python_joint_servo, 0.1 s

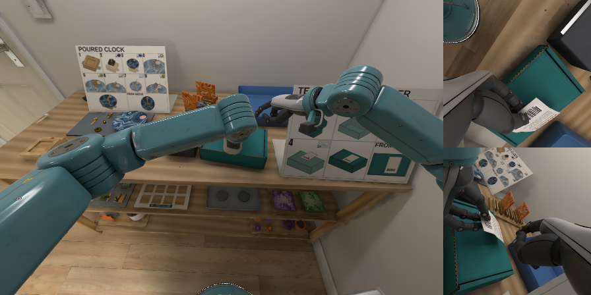R joints 64 58 -42 123 56 -71 30, 540 -224 167, 19 5 -98, 90 40 19, 0, tips 33 79 94, 29 110 121, 5 41 64. L joints 86 -3 -79 87 44 -87 -115, 566 -112 134, 88 -32 -34, 32 -12 94, 0, tips 15 -39 124, 21 -51 125, 4 -53 125. Torso joints 231. Base. Camera 179 -11 484, 68 -10 -73, -14 -99 0
right.servo_j([1.115, 1.005, -0.736, 2.140, 0.971, -1.247, 0.522])
right.gripper.move(0.000)
right.move_thumb(0.033, 0.079, 0.094)
right.move_index(0.029, 0.110, 0.121)
right.move_middle(0.005, 0.041, 0.064)
left.servo_j([1.504, -0.049, -1.376, 1.519, 0.772, -1.515, -2.012])
left.gripper.move(0.000)
left.move_thumb(0.015, -0.039, 0.124)
left.move_index(0.021, -0.051, 0.125)
left.move_middle(0.004, -0.053, 0.125)
torso.move(0.231)
base.move(0.000, 0.000, 0.000)

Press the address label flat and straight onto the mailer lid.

right.servo_j([1.094, 0.913, -0.786, 2.011, 0.891, -1.182, 0.470])
right.move_thumb(0.032, 0.078, 0.094)
left.servo_j([1.496, -0.039, -1.370, 1.533, 0.767, -1.504, -1.999])
left.move_thumb(0.015, -0.043, 0.123)
left.move_index(0.020, -0.049, 0.124)
left.move_middle(0.004, -0.051, 0.124)
